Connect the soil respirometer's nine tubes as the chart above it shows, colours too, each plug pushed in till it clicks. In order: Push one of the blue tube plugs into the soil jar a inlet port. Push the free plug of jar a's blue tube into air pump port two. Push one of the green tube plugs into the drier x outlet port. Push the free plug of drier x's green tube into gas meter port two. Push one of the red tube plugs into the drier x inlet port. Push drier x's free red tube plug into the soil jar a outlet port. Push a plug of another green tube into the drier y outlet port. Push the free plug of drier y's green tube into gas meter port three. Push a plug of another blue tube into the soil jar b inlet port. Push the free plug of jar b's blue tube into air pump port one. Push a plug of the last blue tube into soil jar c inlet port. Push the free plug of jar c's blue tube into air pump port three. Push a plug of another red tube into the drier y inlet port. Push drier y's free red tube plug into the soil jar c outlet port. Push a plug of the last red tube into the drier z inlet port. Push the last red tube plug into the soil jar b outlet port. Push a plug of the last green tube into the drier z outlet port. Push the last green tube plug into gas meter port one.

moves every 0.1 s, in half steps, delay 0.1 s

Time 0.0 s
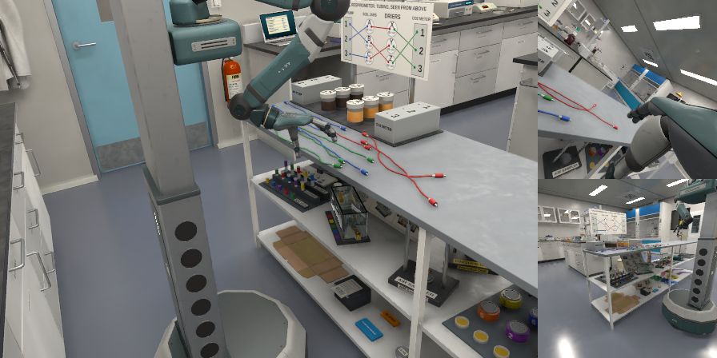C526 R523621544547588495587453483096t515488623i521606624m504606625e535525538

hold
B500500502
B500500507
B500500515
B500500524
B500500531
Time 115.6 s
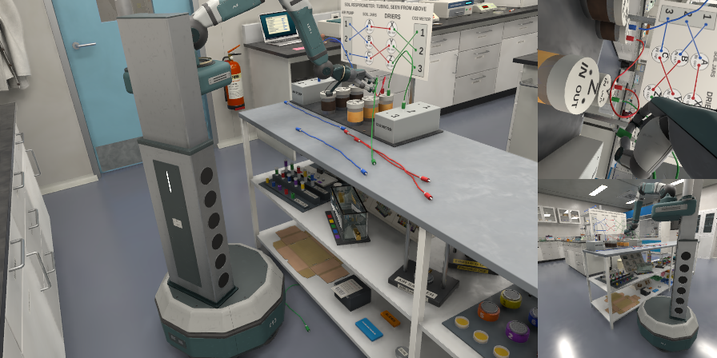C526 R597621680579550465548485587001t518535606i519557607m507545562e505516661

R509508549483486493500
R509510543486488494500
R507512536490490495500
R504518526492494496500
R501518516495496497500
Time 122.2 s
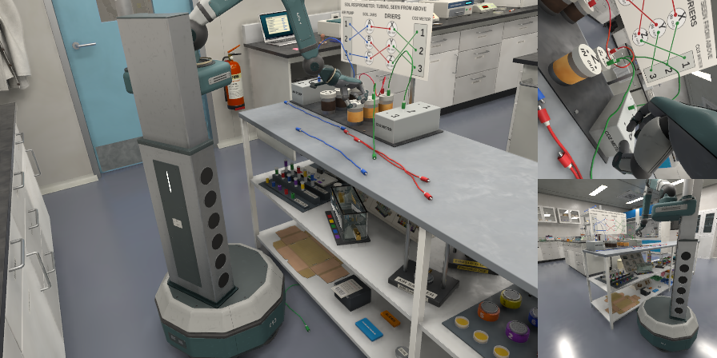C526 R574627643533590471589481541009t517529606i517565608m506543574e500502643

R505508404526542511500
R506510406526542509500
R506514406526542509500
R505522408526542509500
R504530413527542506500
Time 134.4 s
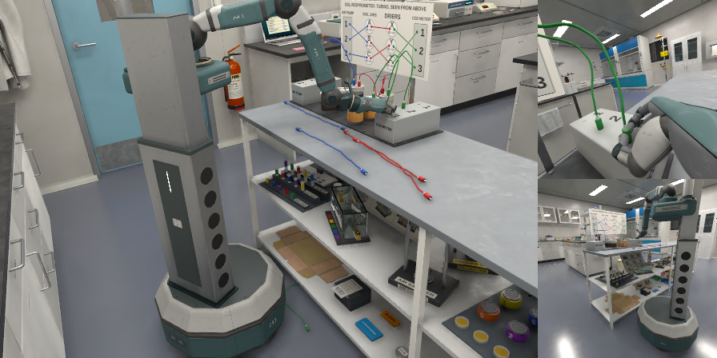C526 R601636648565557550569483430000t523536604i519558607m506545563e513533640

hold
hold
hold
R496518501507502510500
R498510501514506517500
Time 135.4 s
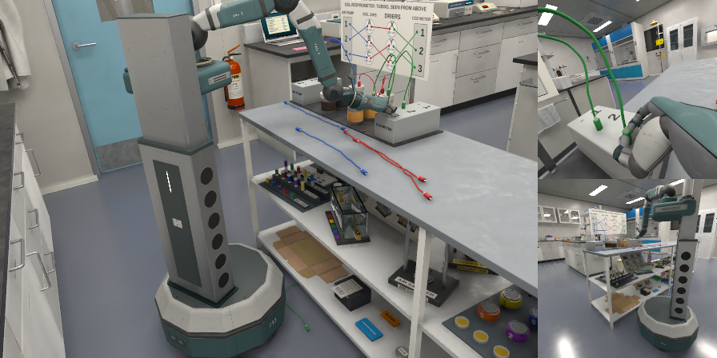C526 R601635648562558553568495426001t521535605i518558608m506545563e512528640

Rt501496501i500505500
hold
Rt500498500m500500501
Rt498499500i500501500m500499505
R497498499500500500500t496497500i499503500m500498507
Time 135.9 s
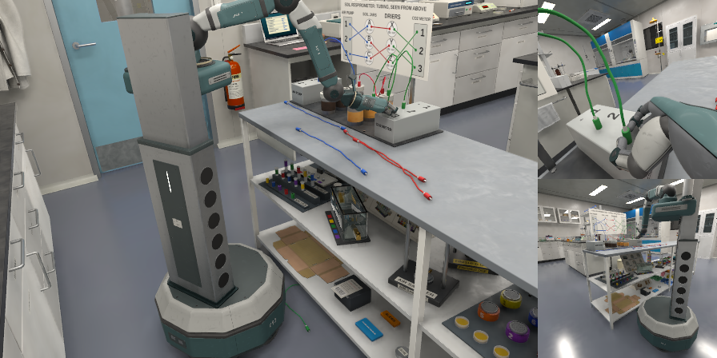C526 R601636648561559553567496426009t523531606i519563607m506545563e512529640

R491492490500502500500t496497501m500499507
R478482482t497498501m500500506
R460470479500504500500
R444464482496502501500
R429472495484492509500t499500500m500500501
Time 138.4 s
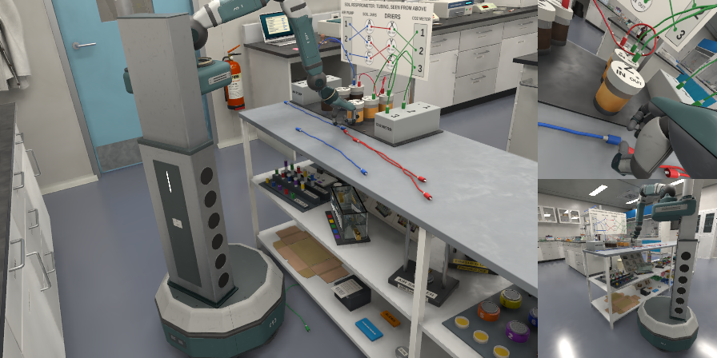C526 R564655672499599510600500505012t517528606i518566607m506544574e508520657

hold
R496506508500498500500
R492514515500496500500
R492518515
R495520510500498500500
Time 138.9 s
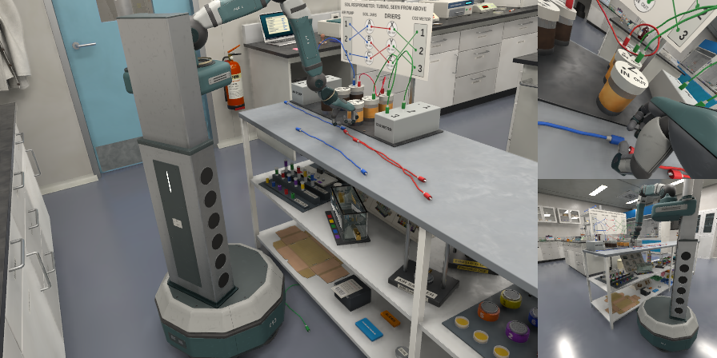C526 R564656674499599510600500506012t517528606i518566607m506544574e508521658

R497520505
R499518503
R501516502
R500510500t500505500i500496500
Ri500496501
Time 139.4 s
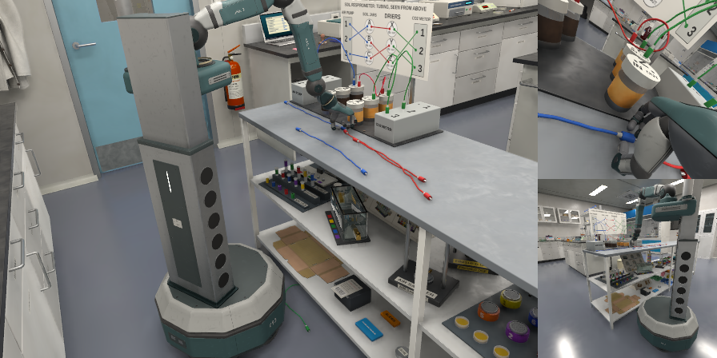C526 R563661676499599510600500507012t517528606i518566607m506544574e509525659

R497506499i500496501
Rt500502500i500496500
Ri500495500
Rt500498500i500499500
R500500500t500499499i500499499m500500498
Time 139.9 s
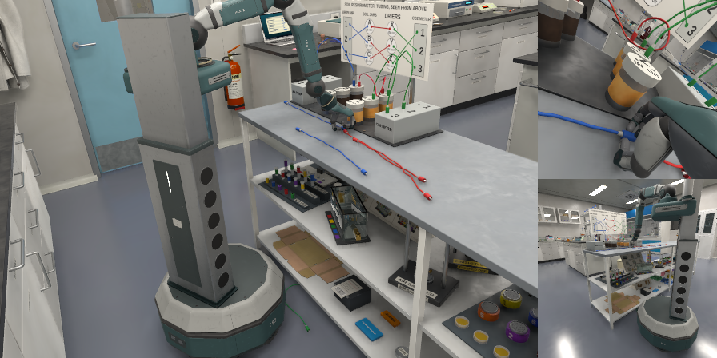C526 R563662675499599510600500507005t517533606i518561608m506543574e509526659

R497490499m500500497
R495480497t500502499i500497499m500500497
R489494491m500500497
R484514484497500499500m500500497
R488516489489486499500t500502500m500500497
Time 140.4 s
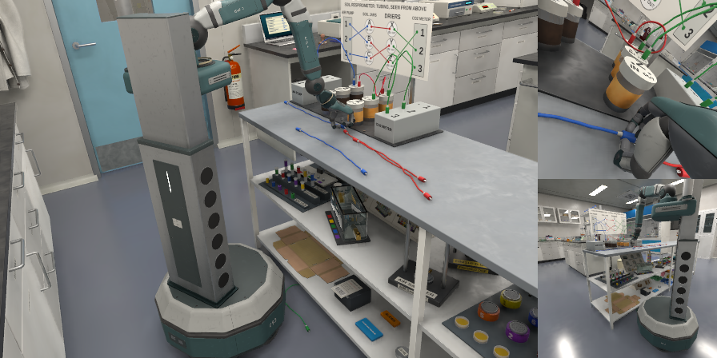C526 R562660674499599510600500507004t517532606i518559607m506544570e509524658

R497506497478470496500
R501500502473462494500i500497499
R501500502473460494500
R500500500472462492500
R500500500474462489500
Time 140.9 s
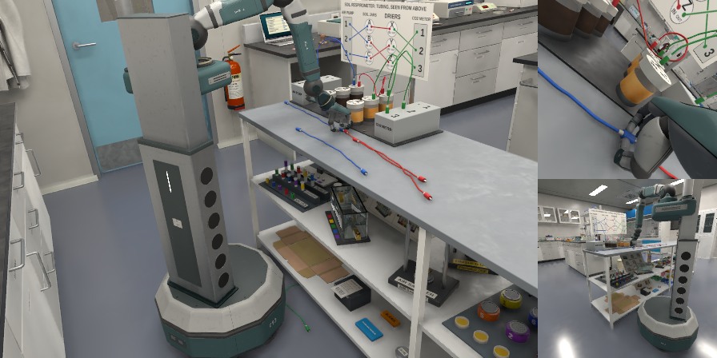C526 R561662673503600491595500532003t518533606i518559607m506544567e509525659

R499500503475462487500
R501502502474464485500
R501502502475464481500
R498502501474466479500
R498502501474466477500
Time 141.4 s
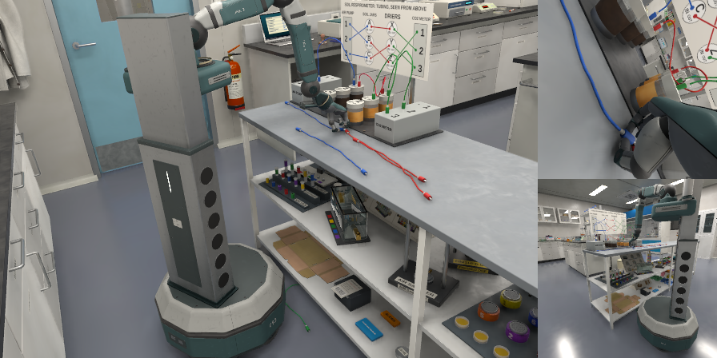C526 R561661672523593472578500563003t518533606i518559607m506544567e509525661

R498502501475468474500
R498502501476472472500
R498502501478476471500
R500502500484482476500
R500502500488488481500
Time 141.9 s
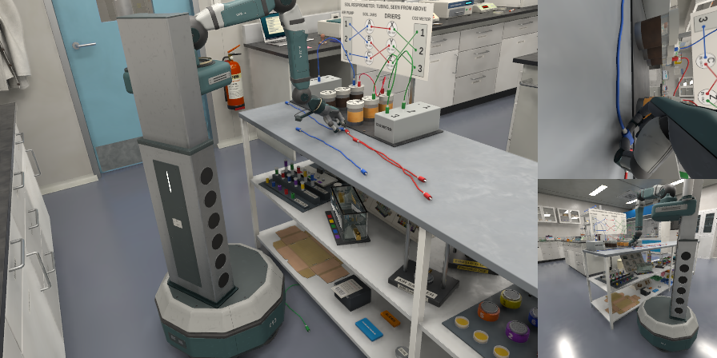C526 R562661672553576463557500582003t518533606i518559607m506544567e509530663

R500502500493492490500
hold
hold
hold
R500498500t500505498i501494498
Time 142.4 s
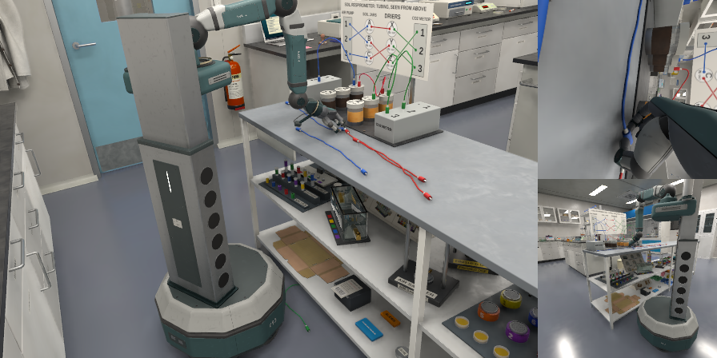C526 R563660672562569462552501586003t518533606i518559607m506544567e510533664

R500494500t501511495i502489494
R500486500t502515492i503485491m500501498
R497476497502502499500
R486466488508506499500t501515493i503485491m500500497
R470460478515514500500m500500497
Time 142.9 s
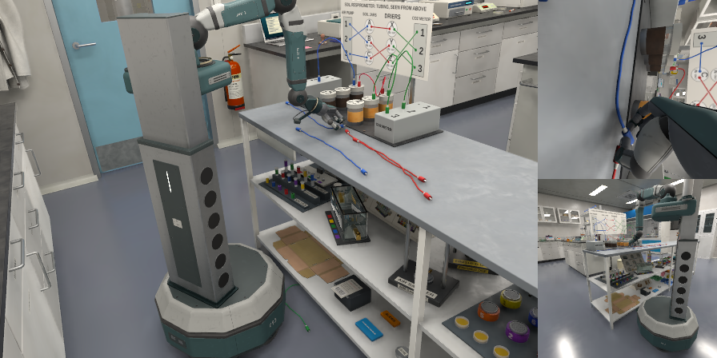C526 R562656672562569462553499585001t518535605i519558608m506544566e509530663

R451456465524522503500m500501498
R437454455532528502500t502514493i503484490
R432454450534532502500
R431456448536534501500
R435458453538534501500
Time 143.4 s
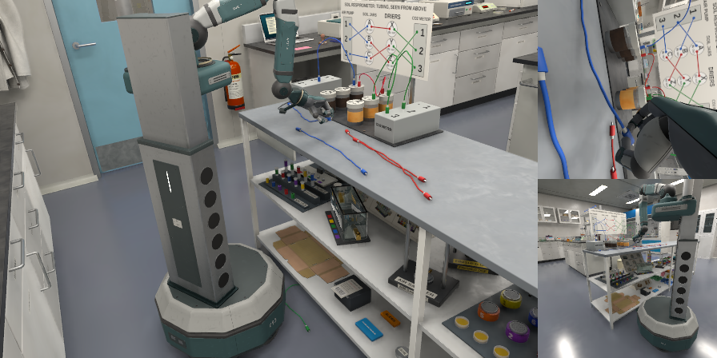C526 R546645661552580469571480567001t517535605i518558608m506545563e507519658

R439456460540534500500
R450452474540530500500
R461450489542528499500
R481448514544522501500
R502450539547518502500
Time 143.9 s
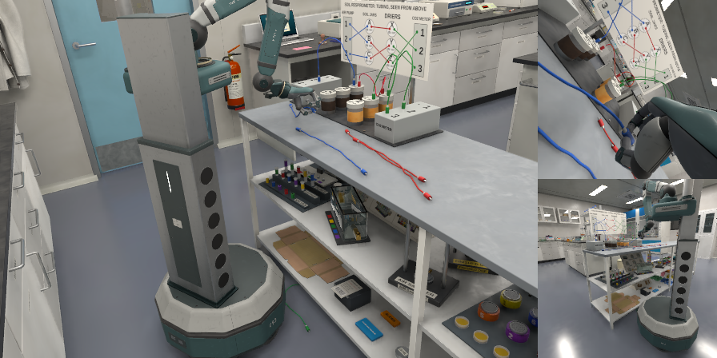C526 R532632656545589488586461533001t517535605i518557608m506545563e504510651

R521460567549512501500
R537472585549506501500
R550484598547504504500
R554490605548502506500
R554494605546502506500
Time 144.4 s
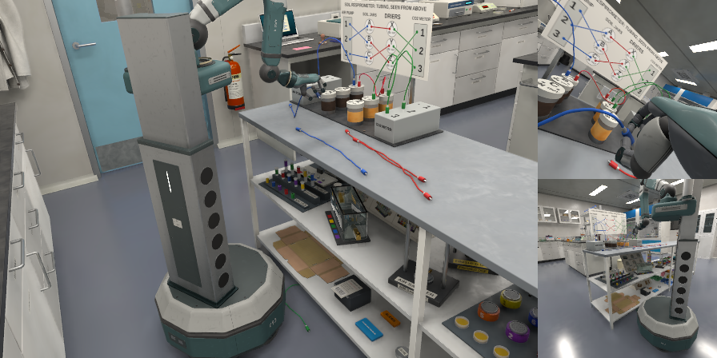C526 R541624678543587525589455506001t517535605i518558608m506545563e498503659

R553496601542502508500
R552498597540502508500
R550498591538504509500
R546500586537504509500
R544498585535504510500
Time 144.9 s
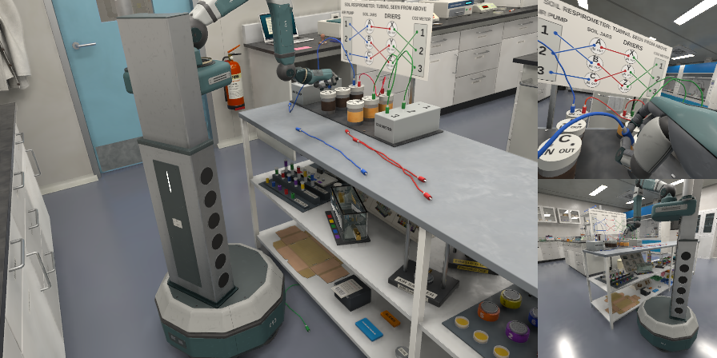C526 R555622706537574556592464487001t517535605i518557608m506545563e497508671

R539498578533502511500
R538498574530504509500
R536500568528502510500
R533502565526502511500
R528502561524502509500
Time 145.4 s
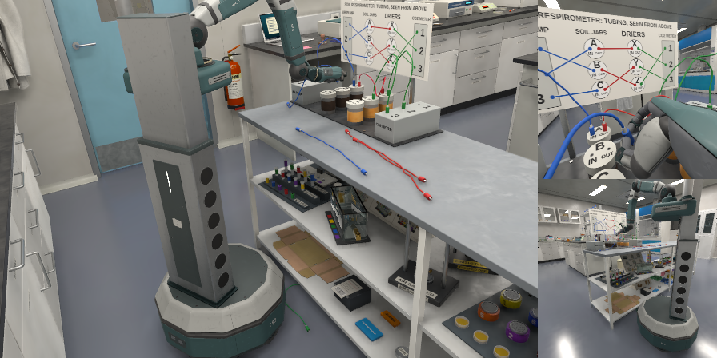C526 R565622727532559574595478476001t517535605i518557608m506545563e498515679

R524502557524502509500
R521502552521502508500
R515504548518500509500
R508510544515500508500
R506514538514500506500
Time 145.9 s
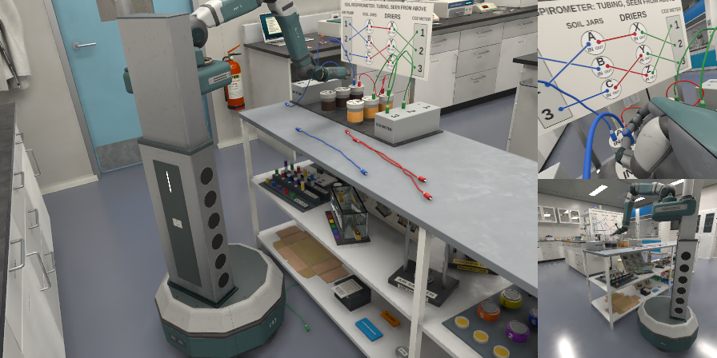C526 R570622741529547584596491472001t517535605i518557608m506545563e498522685

R503520529510500505500
R502524518507500502500
R501524508
R501522502
R500516500
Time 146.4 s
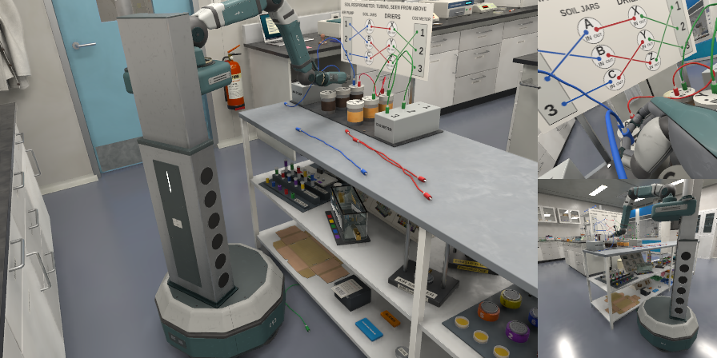C526 R571628748527540587596497472001t517535605i518557608m506545563e498530688

R500512500
R500506500t503513494i504484489
hold
hold
hold
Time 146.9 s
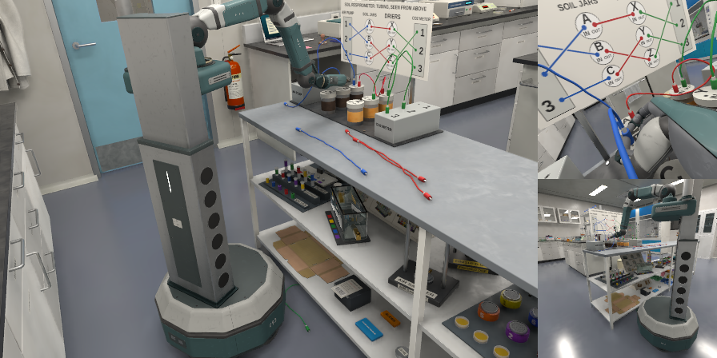C526 R571630749527540587596497472001t518535605i518557608m506545563e498533689

hold
R500506500497500503500
R497510499495500504500
R497510499
R500510500
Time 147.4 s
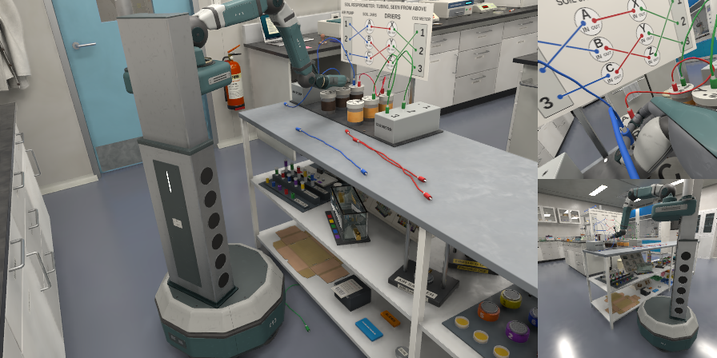C526 R571632748526543587596498472001t518535605i518557608m506545563e498533689

R500510500
R500510500498500501500
R500510500489498504500
R499510498477494505500
R497512497471492503500
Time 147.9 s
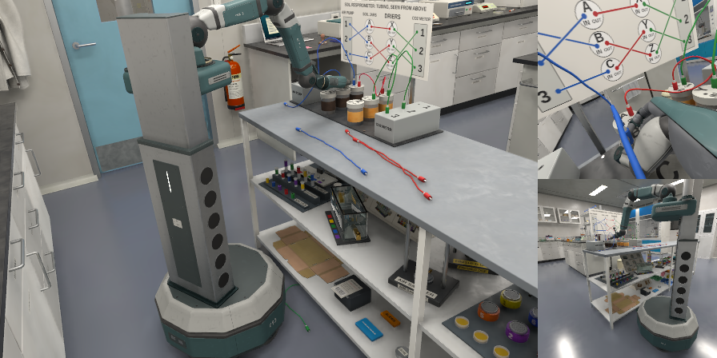C526 R571634748524548584596497474001t520535605i518557608m506545563e499533689

R497514497471490501500
R494514495471488501500
R494516494473488502500t498513494i504484488
R492520496481492500500
R491524497490494495500
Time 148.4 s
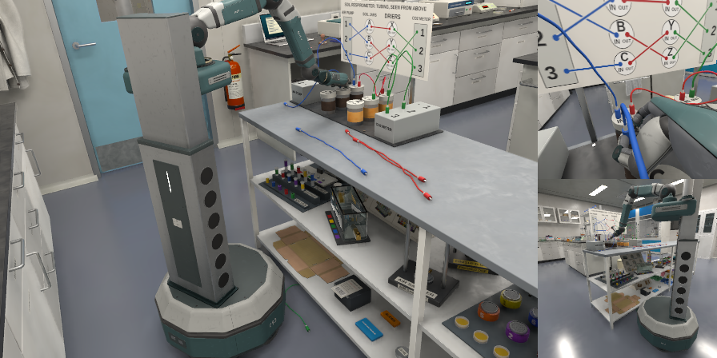C526 R571635748517567573598491484001t521535606i518557608m506545563e498528688

R491528497496496493500t498515492i503485491
R491530497498496494500
R491526499499498496500
R491528499497498499500
R491528499
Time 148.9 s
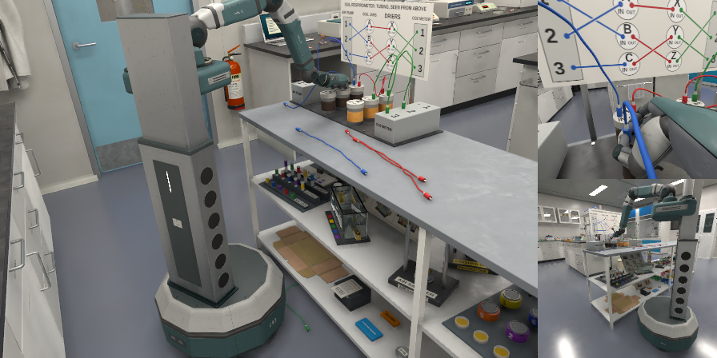C526 R571636748520567572598484488001t522536605i519559607m506545563e498531688

hold
hold
R495518497500504513500
R499510496500506521500
R499504498502506518500
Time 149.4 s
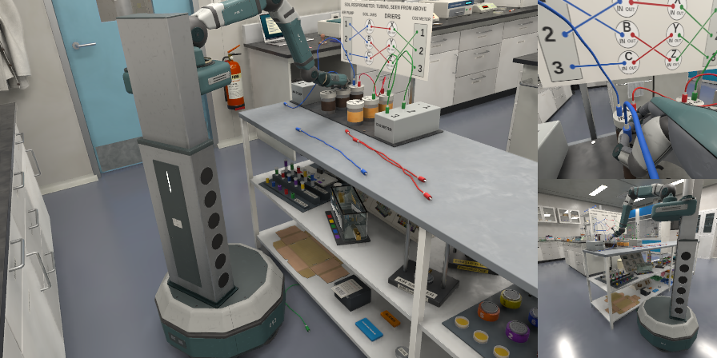C526 R570636748518568572598489487000t522537605i519559607m506545563e498530688

R499500498502506514500t498510495i501487494
Rt500504498i500495498
Rt502499499i501501499
R499504498499500503500t502497499i501503499
Rt501496501i500504500
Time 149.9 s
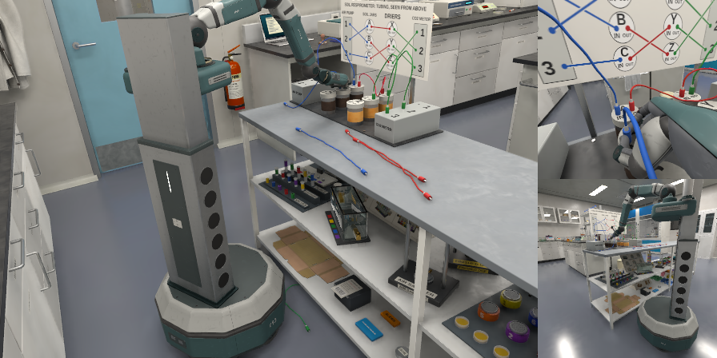C526 R570636748514568572599497483003t521535605i519560607m506545563e497527688

Ri500503500
Rt499498500i500502500m500499502
Rt498499500i500501500m500499505
R499498498t497498500i499501500m500498507
R499490490500502500500t497498501m500499507
R495478478m500500506
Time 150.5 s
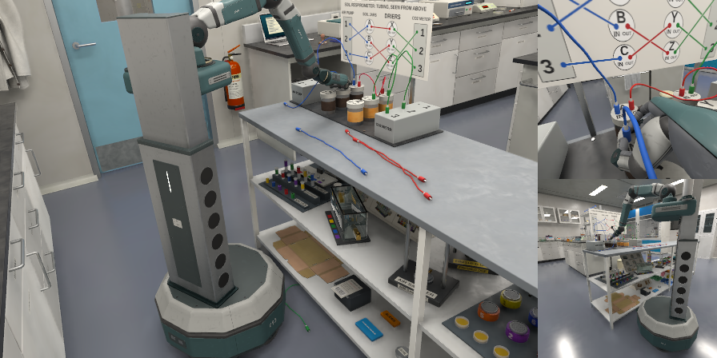C526 R570636747514569571599497483008t520531606i519564607m506544568e497527688

R485466465500504500500
R477452459500504500500t499500500
R481428466
R485408478498500501500
R461416498494494502500
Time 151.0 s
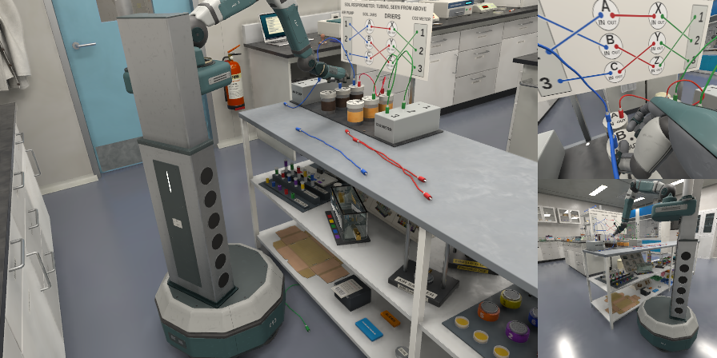C526 R567624739516569571598497480010t518529606i518564607m506544574e495514683

R430436518494488502500
R406470534494484502500
R391500541492480502500
R388520544492478502500
R389526546494478502500
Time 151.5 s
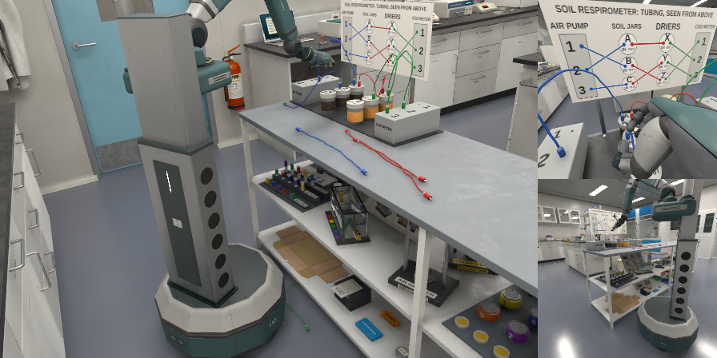C526 R547612743507573568600498492010t518529606i518564607m506544574e483498683

R394534548494478502500
R402542550494478502500
R413550551494478502500
R428556550494480502500
R446562548496484501500
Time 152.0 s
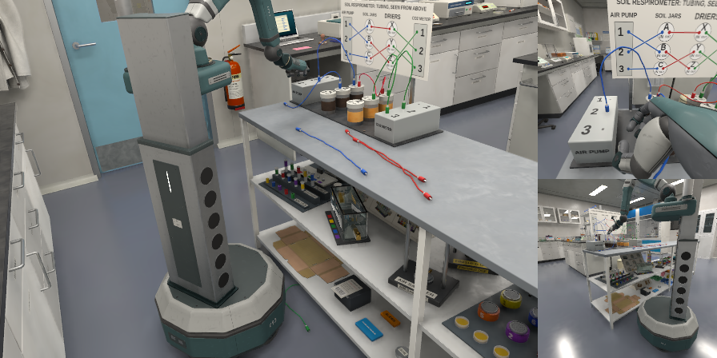C526 R520622755493576564599499512010t518529606i518564607m506544574e476501694

R464566547496488501500
R478566543498490501500
R485562538498492501500
R489556533498494501500
R492552528500494500500
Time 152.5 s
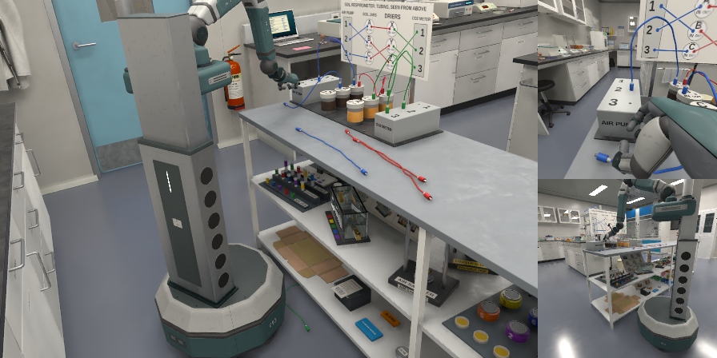C526 R510639766485578560597500524010t518529606i518564607m506544574e476516705

R493546523499496498500
R494538521500496500500
R497532516
R498528513500498500500
R499520509
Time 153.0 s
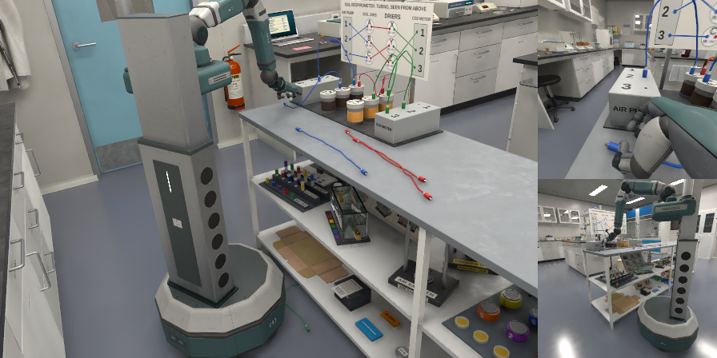C526 R508651773483579559596500527010t518529606i518564607m506544574e476528710

R497514505
R499506503
hold
hold
R498508507500498500500
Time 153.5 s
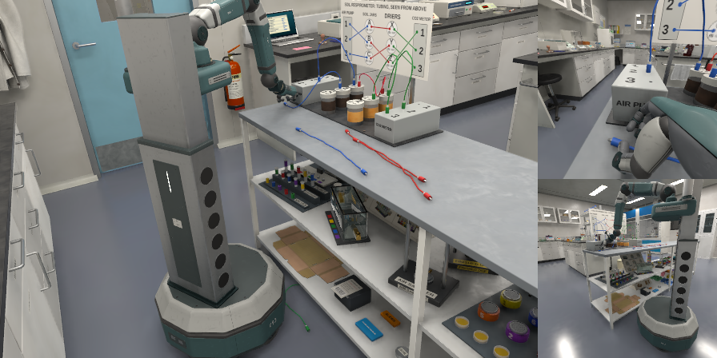C526 R508655774482579559596500528010t518529606i518564607m506544574e476531711

R494514514
R494520514500498500500
R497520511500498500500
R497520505
R501516502
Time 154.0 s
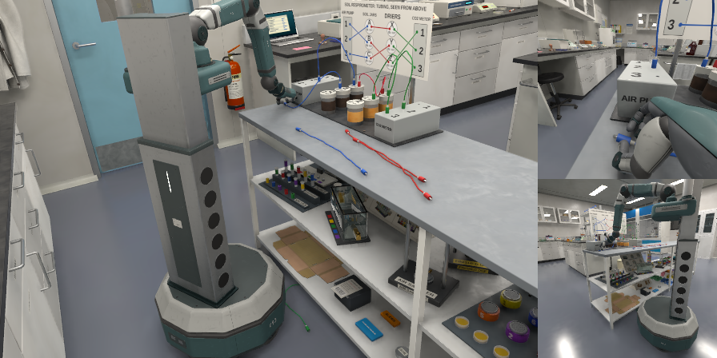C526 R507659777481579559595500530010t518529606i518564607m506544574e475535712

R499514498
R500510500
R500506500
Rm500500501
Rt500505500i500496500
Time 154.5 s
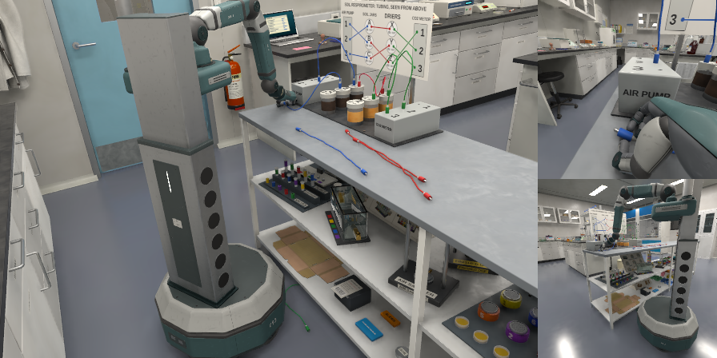C526 R507662777481579559595500530010t518529606i518564607m506544574e475538713

hold
Ri500496500
Ri501496500
Rt500498500i500500501
Rt500500499i500498499m500500499
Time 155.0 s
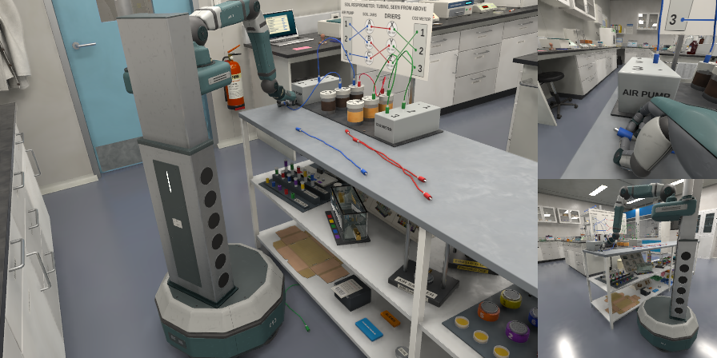C526 R507662777482579559595500530003t518534606i518560607m506543574e475538713

Ri500498499m500500497
R500504500504502501500
R499502498509506503500m500500497
Rt499501500i500498500m500500497
R500502500503502501500m500500497
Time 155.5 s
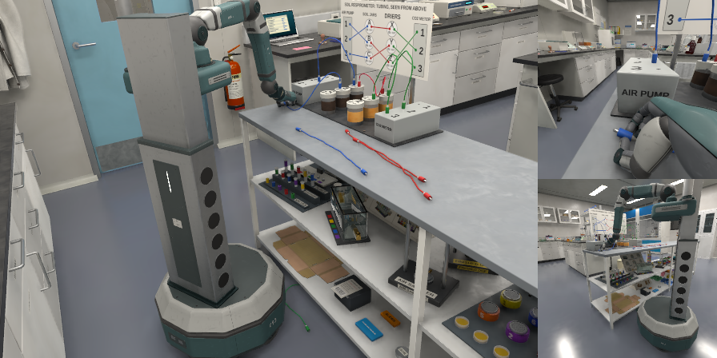C526 R507662777482577562596500528003t518533606i518559607m506544571e476539713

hold
Rt500502500
Rt500503499i501497499
R498500501t501509496i502492496
R498496501t501514493i502487493m500501498
R500486500m500500497
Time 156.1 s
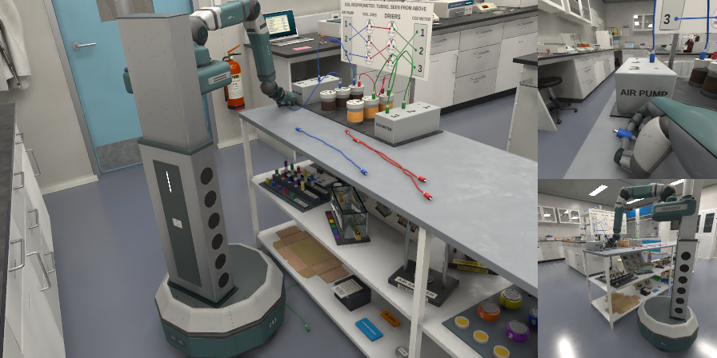C526 R507662777482576563596500527002t518534606i519558607m507544568e476539713

R499472498t501509496i501492496m500500497
R496454495498496494500t501506498i501495498m500500497
R489438493496490489500
R481418487493484483500i501494497m500501498
R476402483489480478500t500507496i501493496
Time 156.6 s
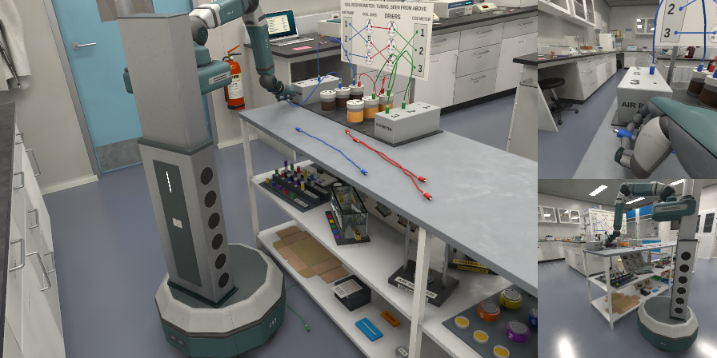C526 R506652776483577561595496530001t518535606i518558607m507544564e474530712

R475388481487476473500t501508495i502491495
R480380483485472467500t501510494i502490494
R503384497484472461500t501511494i502489494
R529392512483474459500t501513494i502488493
R557406526481476460500t501512494
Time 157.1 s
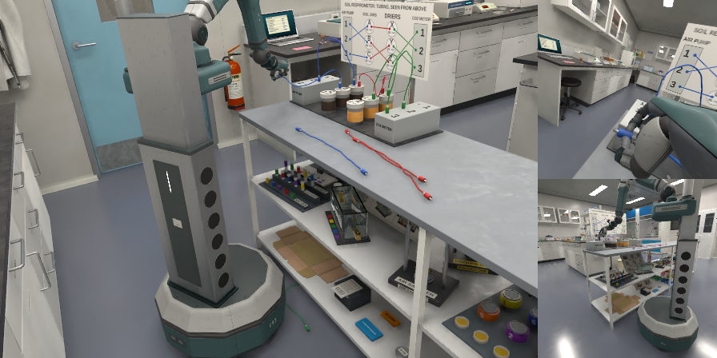C526 R503623771495587548582476552001t518535605i518558607m507545563e467503702

R579418536480478458500t501508497i502492496m500500499
R592428544480480458500t501505498i501494498
R597438547482482462500t501507497i501493497
R600442546482484462500t501509496i501491495
R599444546482484462500t501511494i502489493m500500501
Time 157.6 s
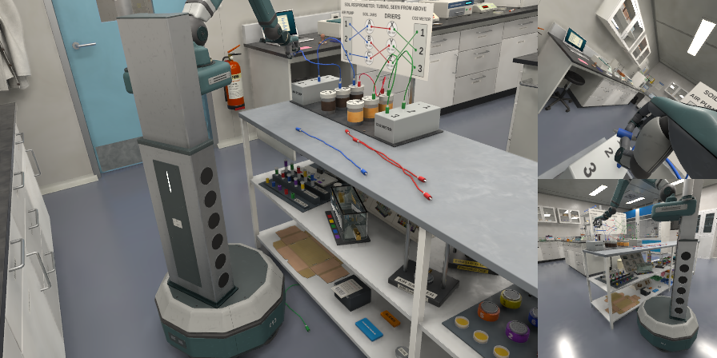C526 R524601781521592533557461572002t518535606i519558608m507545562e468496696

R599444546482484462500t501512493i502488492
R596446545480484462500t502514492i503487492
R594452544480484462500
R590464541479484460500
R582488533479482459500t501514493
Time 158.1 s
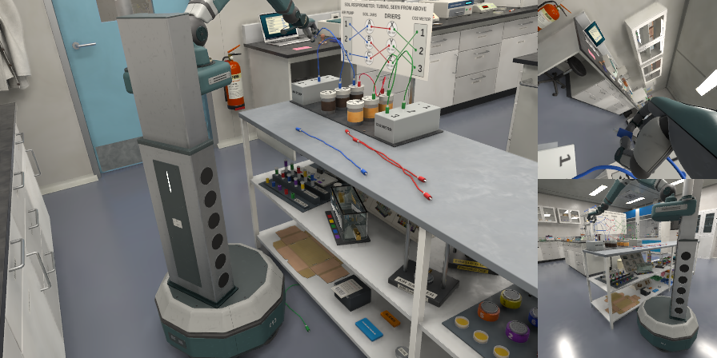C526 R552586793548585522530461587001t518535605i518558607m507545563e474503698

R570514524476482457500
R552546513477482459500
R535570504477484461500
R520582496481486466500
R508582491485488473500
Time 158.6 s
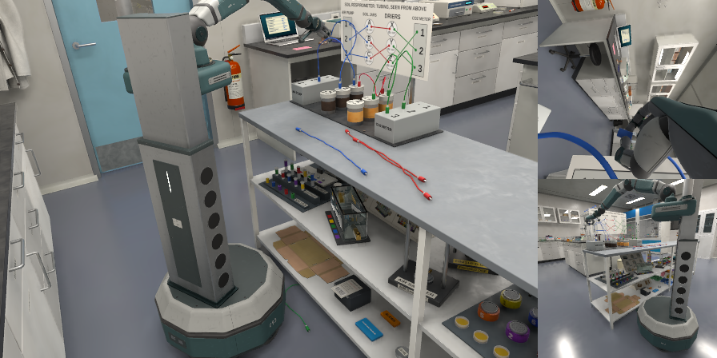C526 R570592799574565515502475597001t518535605i519558607m507545563e482521703

R501578489487490479500t501512494
R498572488490492480500t501508496i502491495m500500499
R499566490490494482500t500506497i501493497
R499560492491494486500
R499554492492496488500
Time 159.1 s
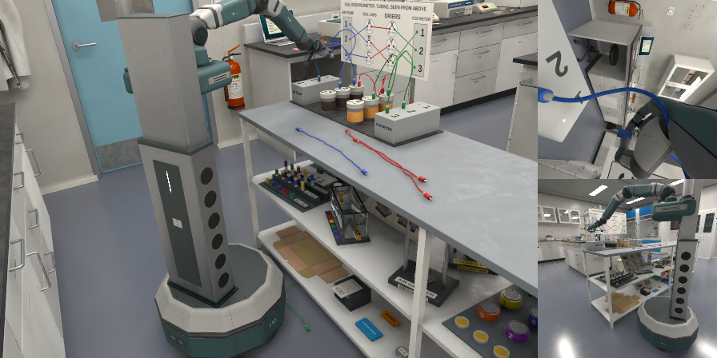C526 R571612796585550515490488599002t518535605i519558607m507545562e484534705

R498548492493496490500m500500501
R499542496495496491500
R499536498496498493500
R499532498
R499524498499500498500
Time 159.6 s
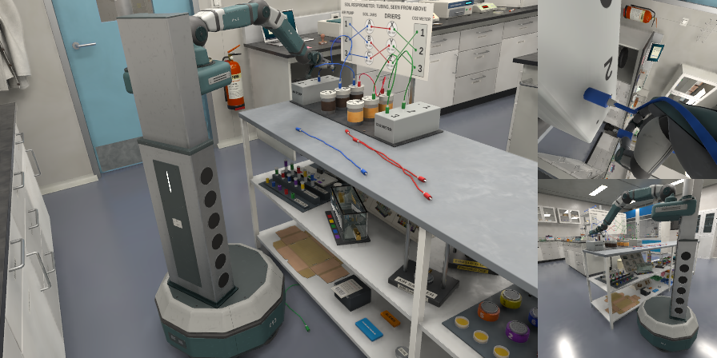C526 R571624794589544515486495599002t518535605i518558607m507545563e485544706

R499520498
R501512502
R499508503
R498504501t501508497i502492496
Rt501510496i502491495
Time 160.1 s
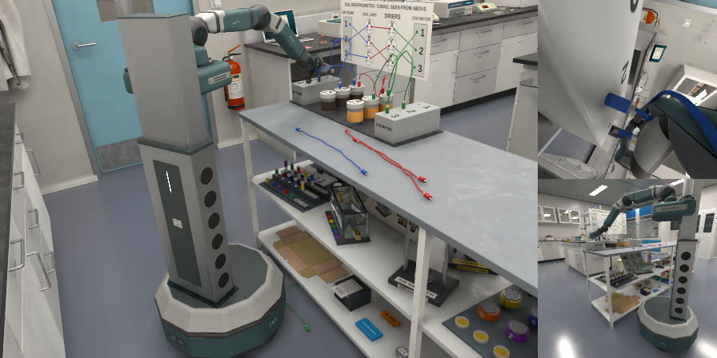C526 R571628794589543515486496599002t518535605i518558607m507545563e485548706

Rt501511495i502489494
Rt502513494i502487493
R498502501501500502500t502515492i503486492
R496504501501502508500t502513494i503488494
R496506501501502510500t501508496i502492496m500500499
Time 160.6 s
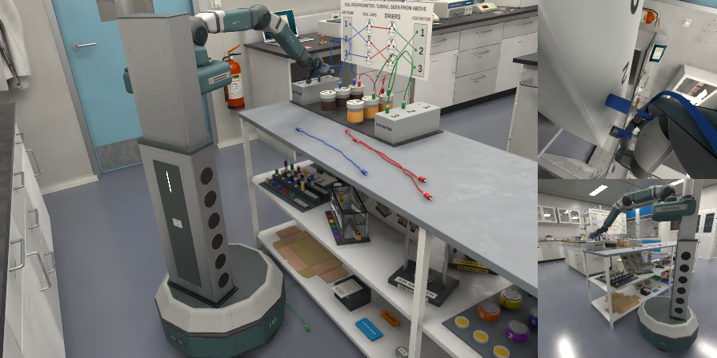C526 R571629794589544514486496599001t518535606i518557607m507545563e485548706

R496506501501502510500t501507497
R496506501502502508500i495493497
R498506501
R500508500500500500500i500492496
R500510500t501509496i502491495m500500501
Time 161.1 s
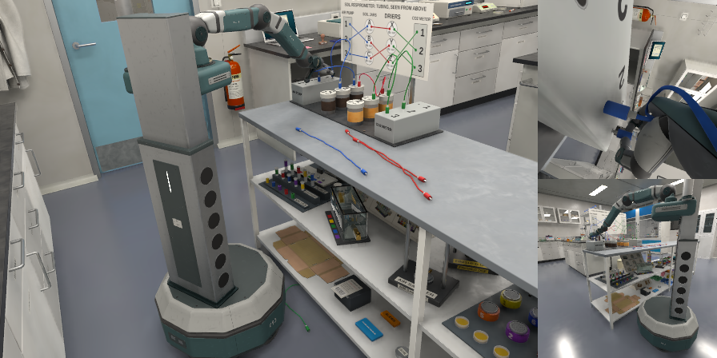C526 R570630794585551513489494599002t517535606i519558608m507545562e485548706

R500512500501500502500t501511495i502489494
R499514498499502504500t502513494i503488493
R499516498498502507500t502514493i503486492
R499516498499502509500t503515492i502485491
R500518494501504508500t503516491i499484490
